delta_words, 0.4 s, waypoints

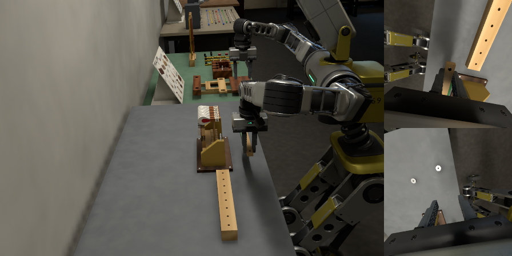R 188 520 1568, 0 100 0, 100 0 -1, 48. L 156 626 1114, 0 100 -1, -100 0 0, 19. Base. Camera 1522, -3 43 90, 100 6 0

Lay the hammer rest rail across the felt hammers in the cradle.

R right 0 tipaway 0 L left 45 up 63 away 74 tipaway 0 close 10 B500500500
